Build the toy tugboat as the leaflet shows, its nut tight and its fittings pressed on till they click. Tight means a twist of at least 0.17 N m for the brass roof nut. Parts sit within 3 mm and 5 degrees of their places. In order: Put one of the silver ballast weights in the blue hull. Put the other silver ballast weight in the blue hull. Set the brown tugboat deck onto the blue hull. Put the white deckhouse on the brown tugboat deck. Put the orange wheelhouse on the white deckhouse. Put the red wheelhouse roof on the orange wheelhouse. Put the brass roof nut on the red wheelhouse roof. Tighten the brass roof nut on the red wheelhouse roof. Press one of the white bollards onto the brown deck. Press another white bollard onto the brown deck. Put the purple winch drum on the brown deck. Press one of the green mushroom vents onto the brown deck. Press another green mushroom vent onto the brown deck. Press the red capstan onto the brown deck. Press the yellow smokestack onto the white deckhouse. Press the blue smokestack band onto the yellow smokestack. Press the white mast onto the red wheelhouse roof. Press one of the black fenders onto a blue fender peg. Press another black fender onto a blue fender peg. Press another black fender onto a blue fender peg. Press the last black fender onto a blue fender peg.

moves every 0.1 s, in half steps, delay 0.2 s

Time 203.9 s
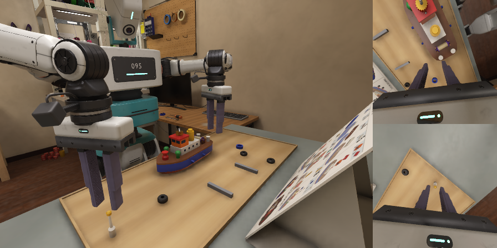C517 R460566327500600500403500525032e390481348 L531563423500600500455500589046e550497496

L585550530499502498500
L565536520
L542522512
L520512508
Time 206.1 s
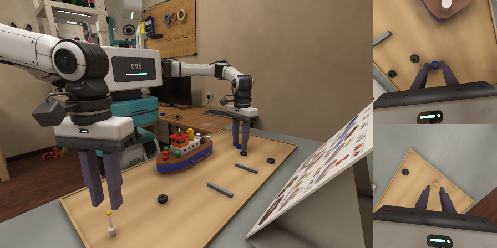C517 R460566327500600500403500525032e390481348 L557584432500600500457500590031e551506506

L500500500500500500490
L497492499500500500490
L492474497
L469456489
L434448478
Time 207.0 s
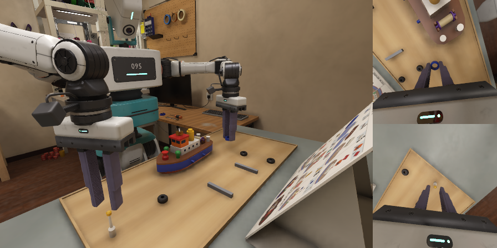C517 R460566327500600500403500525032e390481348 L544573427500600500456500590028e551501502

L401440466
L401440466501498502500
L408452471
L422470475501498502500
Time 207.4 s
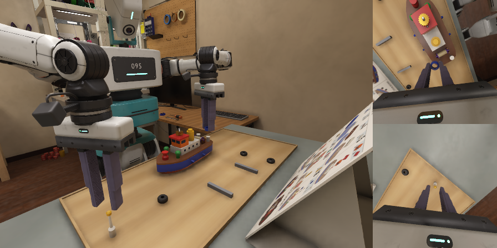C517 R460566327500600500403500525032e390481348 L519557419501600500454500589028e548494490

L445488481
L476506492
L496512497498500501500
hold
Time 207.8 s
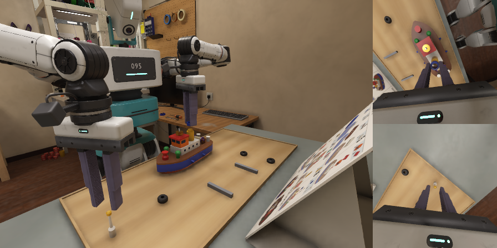C517 R460566327500600500403500525032e390481348 L504552414500600501453500588028e543489478

hold
hold
L501508502
L501516502
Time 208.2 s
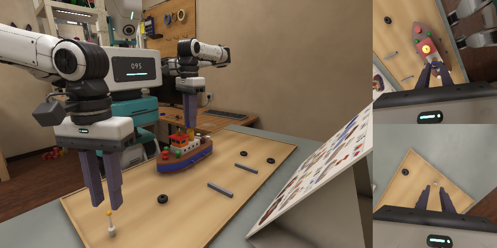C517 R460566327500600500403500525032e390481348 L504553414500600500453500588028e543490478

L500518500
L500520500
L500530500
L500536500
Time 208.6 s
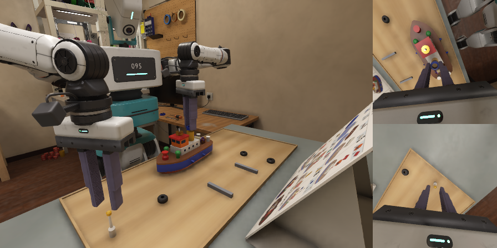C517 R460566327500600500403500525032e390481348 L504556414500600500453500588028e544491479

L500538500
L500534500
L500520500
L500508500e501496502
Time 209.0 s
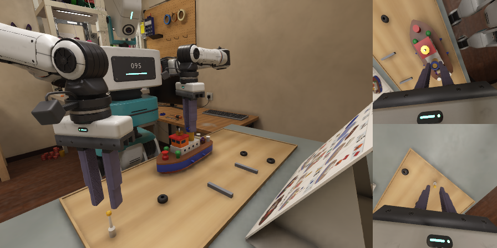C517 R460565327500600499403500525032e390481348 L504558414500600499452501588028e544493479

L500504500
hold
hold
R499512498500500500497e498516496
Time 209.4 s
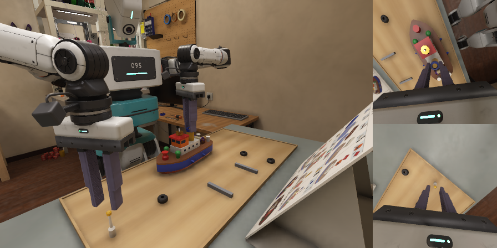C517 R460566327500600500403500525032e390481348 L504558414500600499453501588028e544492479

R499528498e497526495
R499552498
R501566497
R500566500
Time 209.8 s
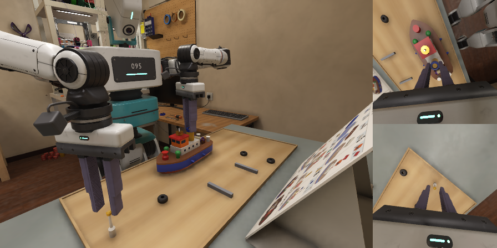C517 R460570327500600500403500525029e390484347 L504558414500600500453501588028e544492479

R500554500
R500534500
R500516500
hold
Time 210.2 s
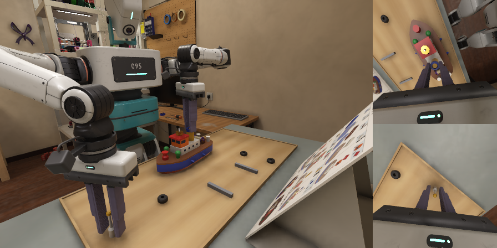C517 R460583327499600500403500525029e392490346 L504558414500600499453501588028e544492479

hold
hold
L500500500500500500500
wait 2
R500502500
R500502500500500500471 L500500500500500500510
L500500500500500500508
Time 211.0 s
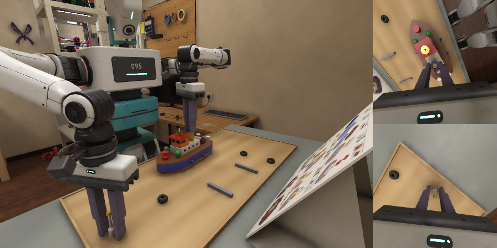C517 R460584327500600500403500525029e392490346 L504558414500600499453501588028e544492479

hold
hold
hold
hold
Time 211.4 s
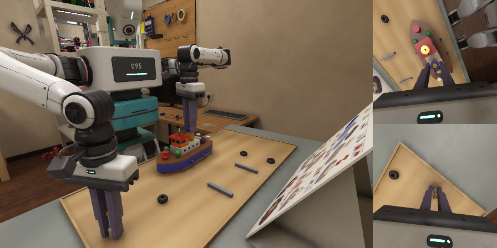C517 R460584327500600500403500525013e392490346 L504558414500600499452501588038e544492479

R500492500 L500494500
R501472502 L501476502502502499500
R509456518502502499500 L511458512502508499500
R523446553 L532444535500520500500
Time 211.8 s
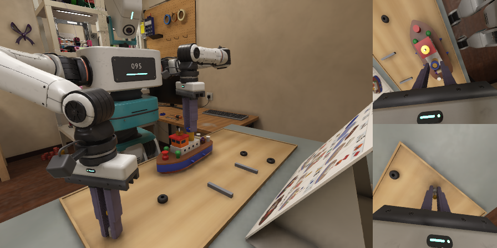C517 R460583327500600500403500525012e392490346 L504557415500600500453500588036e544492479

R538446586500502500500 L554450560500534500500
R545450600498504501500 L573480579500544500500
R547456604501504502500e544466511 L579508587501552502500
R546458607503506501500e550464514 L580518589501558502500
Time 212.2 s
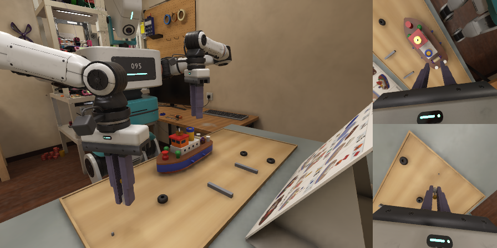C517 R466571341501600499404501527012e393485347 L513546424501600499471501596036e547488488

R546458607e555464519 L580518589502560499500
R546460607502504499500 L581518591502560499500
R548460606502506499500 L580518589502562499500
R548458606501506502500 L580518589502560499500
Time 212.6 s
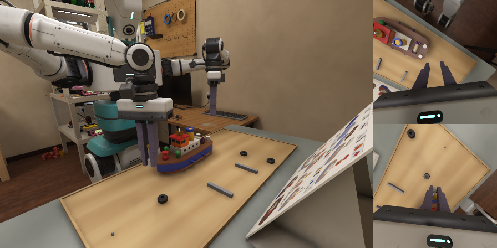C517 R475563361500600499405500530012e403477350 L529549441500600499509501600036e551493513

R547458604500504500500 L582518588501554497500e475512594
R547458604502504499500 L579518587501548497500e470504585
R544462601502504499500 L570514579502540499500e473510566
R541470591 L552510556502526499500e480510544
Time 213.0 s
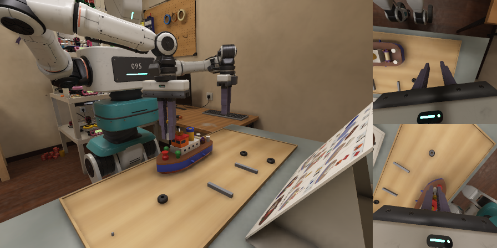C517 R488552388500600499406500534012e419470357 L550554464500600499554501584036e547498536

R532482569502502499500 L531508534502514499500e488504524
R516500535 L514502513
R504510507
R499508498
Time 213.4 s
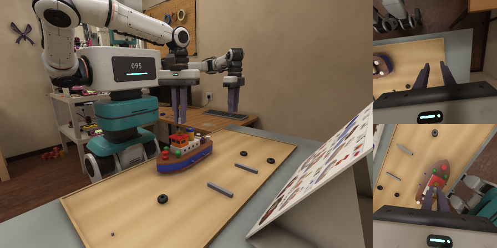C517 R496547405500600500407500536012e432465367 L560556475500600500568500573036e542499547

L500500500
hold
hold
R496502493
R491504487
